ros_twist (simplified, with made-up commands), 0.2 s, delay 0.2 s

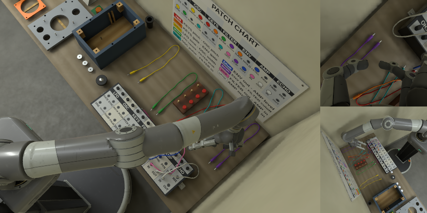R 612 -462 64, -26 -8 -96, -58 81 8, 25, tips 0 -25 158, 30 125 157, 0 23 160, -30 125 157. Base. Camera 311 -425 1184, 23 22 -95, 66 -75 -2

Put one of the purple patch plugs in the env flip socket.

twist: {linear: {x: 0.000, y: 0.000, z: 0.000}, angular: {x: 0.00, y: 0.00, z: 0.00}}
gripper: {position: 0.025}
thumb: {thumb_x: 0.000, thumb_y: 0.000, thumb_z: 0.000}
index: {index_x: 0.000, index_y: 0.000, index_z: 0.000}
middle: {middle_x: 0.000, middle_y: 0.000, middle_z: 0.000}
ring: {ring_x: 0.000, ring_y: 0.000, ring_z: 0.000}
cmd_vel: {linear: {x: 0.000, y: 0.000}, angular: {z: 0.00}}
